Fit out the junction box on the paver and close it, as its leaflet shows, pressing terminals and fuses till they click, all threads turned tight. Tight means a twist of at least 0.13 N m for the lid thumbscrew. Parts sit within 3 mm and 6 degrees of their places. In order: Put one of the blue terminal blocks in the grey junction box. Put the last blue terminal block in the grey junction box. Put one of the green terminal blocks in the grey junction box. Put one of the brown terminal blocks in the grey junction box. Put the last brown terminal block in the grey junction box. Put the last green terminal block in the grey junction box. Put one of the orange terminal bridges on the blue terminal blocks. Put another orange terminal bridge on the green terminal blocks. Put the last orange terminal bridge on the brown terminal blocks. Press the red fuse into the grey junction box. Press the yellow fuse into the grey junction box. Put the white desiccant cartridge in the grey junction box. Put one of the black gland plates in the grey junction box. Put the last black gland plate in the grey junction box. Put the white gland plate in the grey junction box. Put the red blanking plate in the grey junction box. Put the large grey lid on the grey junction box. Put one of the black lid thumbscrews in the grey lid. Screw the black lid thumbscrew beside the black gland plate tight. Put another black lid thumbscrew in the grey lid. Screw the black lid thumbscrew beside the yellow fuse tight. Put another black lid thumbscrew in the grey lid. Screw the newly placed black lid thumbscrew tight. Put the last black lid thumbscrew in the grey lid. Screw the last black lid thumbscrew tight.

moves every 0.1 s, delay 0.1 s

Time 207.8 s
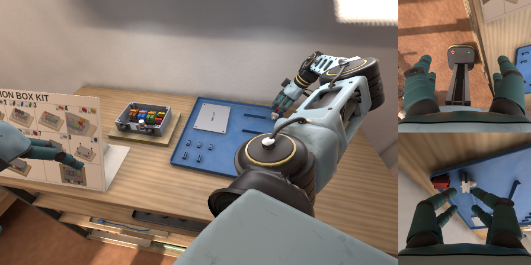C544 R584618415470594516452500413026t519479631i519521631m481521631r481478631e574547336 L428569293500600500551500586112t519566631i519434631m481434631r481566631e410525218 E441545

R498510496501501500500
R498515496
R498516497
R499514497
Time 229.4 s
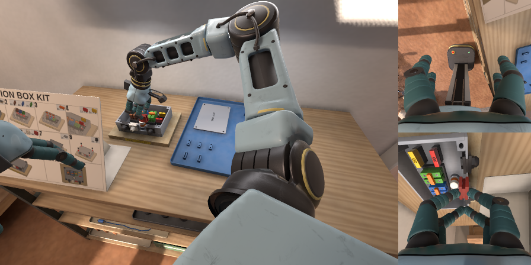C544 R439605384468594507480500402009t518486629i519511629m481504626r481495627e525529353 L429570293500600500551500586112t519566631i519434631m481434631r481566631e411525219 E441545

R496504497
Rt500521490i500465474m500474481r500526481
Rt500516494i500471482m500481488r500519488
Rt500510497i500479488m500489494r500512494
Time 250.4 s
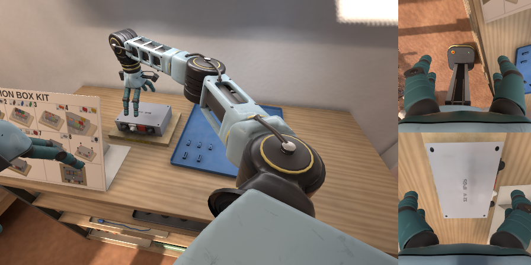C544 R441603400500600499481499402112t518416620i519583620m481585620r481416620e501553353 L429569292500600500551500586112t519566631i519434631m481434631r481566631e411525219 E441545

hold
Rt500503502i500498502m500497502r500503502
Rt500508506i500493505m500491506r500508506
Rt500514509i500486509m500485509r500514509
Rt500515509i500485509m500484510r500516510
Rt500512506i500488507m500488507
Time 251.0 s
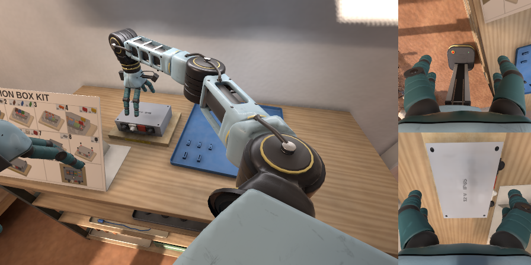C544 R441602400500600499481499402112t518422625i519578624m481578624r481422624e501553353 L429569292500600500551500586112t519566631i519434631m481434631r481566631e411525219 E441545

hold
hold
hold
hold
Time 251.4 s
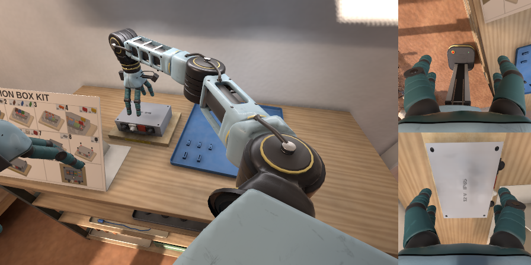C544 R441602400500600499481499402112t518434631i519567631m481567631r481433631e501553353 L429569292500600500551500586112t519566631i519434631m481434631r481566631e411525219 E441545

B504503496
B511508490
R499499498 B519514482
B527520475
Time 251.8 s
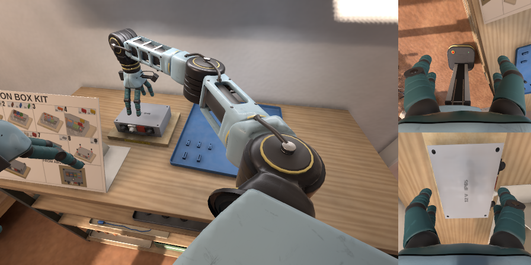C544 R440602400500600499481499402112t518434631i519566631m481566631r481434631e499553353 L428569292500600500551500586112t519566631i519434631m481434631r481566631e409525218 E441545

B535525468
B542530462
B547533456
B551536452
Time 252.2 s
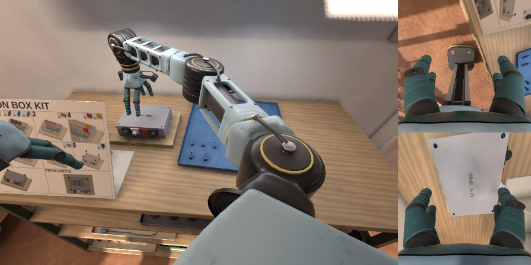C544 R440602400500600499481500402112t518434631i519566631m481566631r481434631e501553354 L428569293500600500551500586112t519566631i519434631m481434631r481566631e414525217 E441545

B554538450
B557540448
B558540447
B558540447
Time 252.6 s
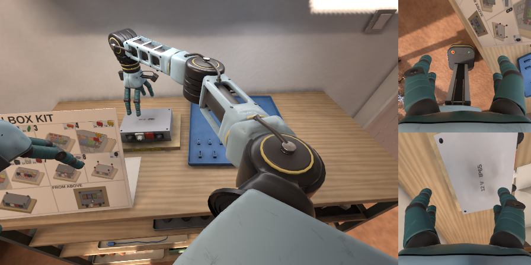C544 R440602401500600499481500402112t518434631i519566631m481566631r481434631e501553354 L429569293500600500551500586112t519566631i519434631m481434631r481566631e411525219 E441545

B556538449
B552536451
B548534455
B543531460
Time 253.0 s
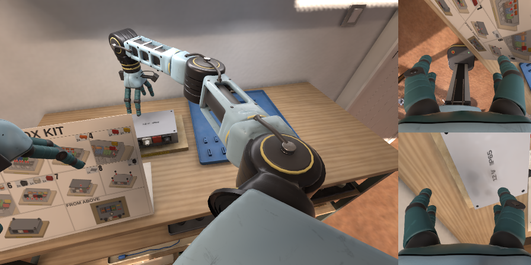C544 R441602401501600499481500402112t518434631i519566631m481566631r481434631e503553354 L429569293500600500551500586112t519566631i519434631m481434631r481566631e415525218 E441545

B537526466
B529521473
B522516480
B514511487
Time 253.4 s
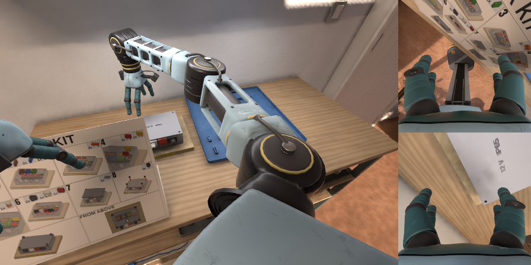C544 R441602400501600499481500402112t518434631i519566631m481566631r481434631e503553354 L429569292500600500551500586112t519566631i519434631m481434631r481566631e414525218 E441545

hold
hold
hold
hold
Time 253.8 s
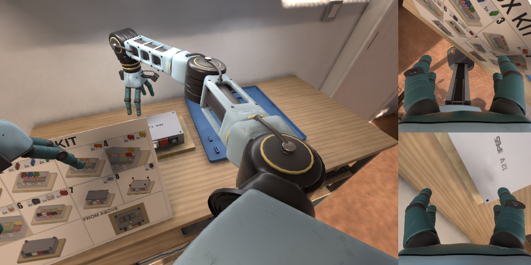C544 R441602400500600499481499402112t518434631i519566631m481566631r481434631e502553354 L429569292500600500551500586112t519566631i519434631m481434631r481566631e411525219 E441545

hold
hold
hold
hold
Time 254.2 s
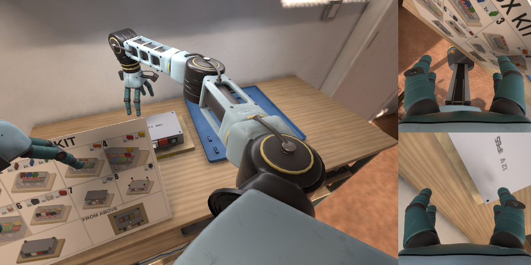C544 R441602400500600499481499402112t518434631i519566631m481566631r481434631e501553353 L429569292500600500551500586112t519566631i519434631m481434631r481566631e411525218 E441545

hold
R512500498500496500500t500512500i500488500m500488500r500512500
R525500497500491500500m500487500
R545501497499484500500t500511500i500489500m500488500
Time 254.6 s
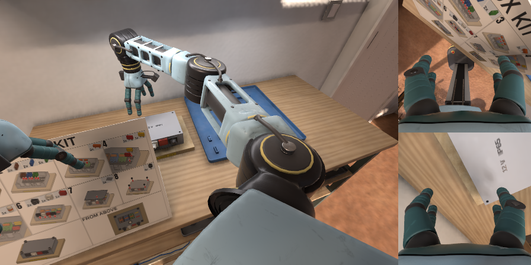C544 R442602400500600499483500401105t518440632i519561632m481562631r481438632e502553354 L429569292500600500551500586112t519566631i519434631m481434631r481566631e411525219 E441545

R562501497499479500500t500511499i500490499m500489499r500510499
R575502496498474501500t500512500i500489500m500489500r500510500
R582502496498472501500t500512500i500489500m500488500r500511500
R585502496498470500500t500513500i500488500m500488500r500511500
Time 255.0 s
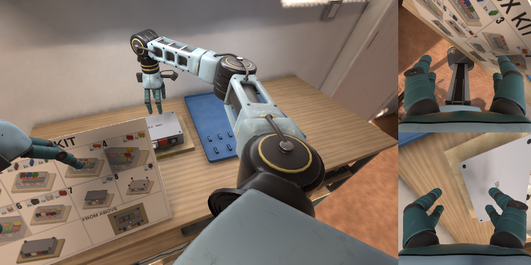C544 R463603400500600499509499400074t518456631i519547631m481546631r481452631e526555358 L429569292500600500551500586112t519566631i519434631m481434631r481566631e411525218 E441545

R586502496498470500500t500512500i500489500m500488500r500511500
R586502496497470500500t500512500i500489500m500488500r500511500
R587502496497470500500t500512500i500488500m500488500r500511500
R588502496497470501500t500510500i500488500m500488500r500512500
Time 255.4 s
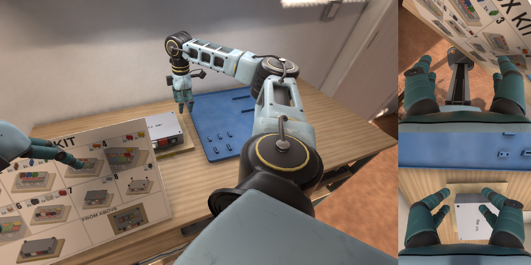C544 R488604400500600497539498408048t518470631i519535631m481533631r481465631e549554353 L429569292500600500551500586112t519566631i519434631m481434631r481566631e411525218 E441545

R588502496498470501500t500505500i500488500m500490500r500512500
R589502497498470501500t500504500i500495500m500495500r500506500
R589501497498470501500t500502500i500495500m500496500r500506500e546496468
R588501498498470501500t500504499i500495499m500495499r500505499e539496468
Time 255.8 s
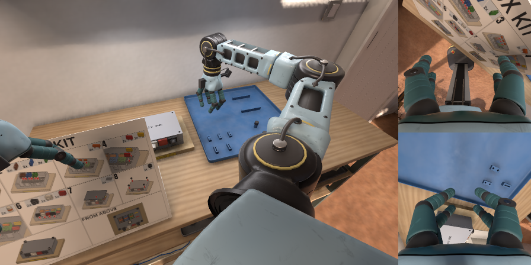C544 R512605400499600496563497423033t518477631i519525631m481525631r481474632e562552346 L428569292500600500551500586112t519566631i519434631m481434631r481566631e411525218 E441545

R588502498499470501500t500508498i500488497m500488497r500512497e535498468
R588503498499470501500t500499500i500499500m500499500r500502500e530498470
R589503498499470501500r500499500
R589505498499470501500t500496501
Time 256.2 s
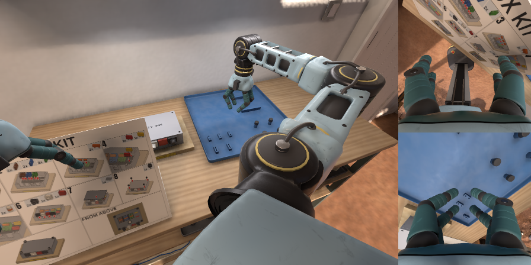C544 R542606400499600494586498450025t518479631i519520631m481519630r481480631e576551334 L428569293500600500551500586112t519566631i519434631m481434631r481566631e410525218 E441545

R588508498499470502500
R584515499499471502500
R576522499499472502500m500501500e506506492
R557527499500477501500
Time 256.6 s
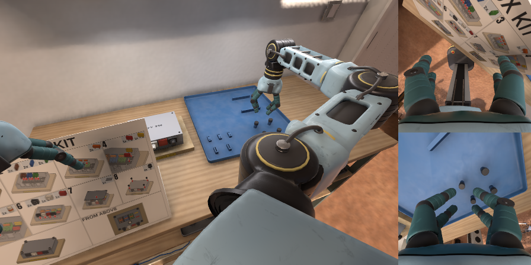C544 R565610400498600492597500475028t518478631i519522631m481522631r481477631e580550329 L428570293500600500551500586112t519566631i519434631m481434631r481566631e410525219 E441545

R537527499500483500500
R519521499
R508513499500495499500
R503506499
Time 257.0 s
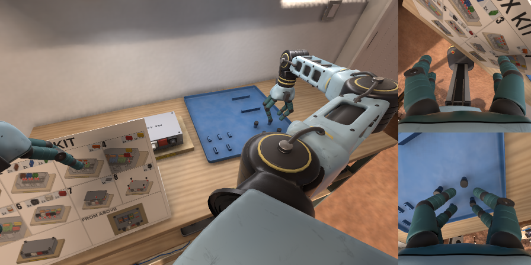C544 R577618400499600491600500492028t518478631i519522631m481522631r481477631e580552329 L428570293500600500551500586112t519566631i519434631m481434631r481566631e410525218 E441545

hold
hold
hold
R498505499
R497511498
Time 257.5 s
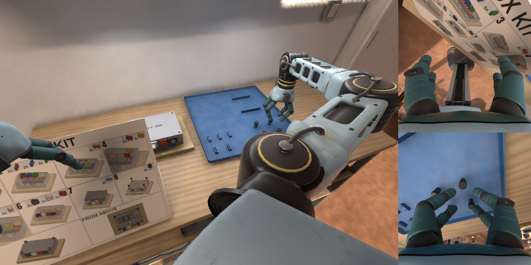C544 R577619400500600491600500494028t518478631i519522631m481522631r481477631e580553329 L428570293500600500551500586112t519566631i519434631m481434631r481566631e410525219 E441545

R497516498501499500500
R498518498
R499516498
R499513499
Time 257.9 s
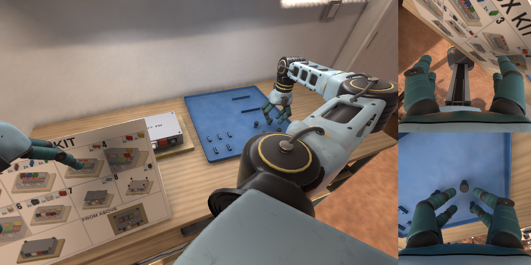C544 R576623400500600491600500494028t518478631i519522631m481522631r481477631e580553329 L428570293500600500551500586112t519566631i519434631m481434631r481566631e410525218 E441545

hold
R500503499
hold
Rt500505500i500494500m500494500r500505500
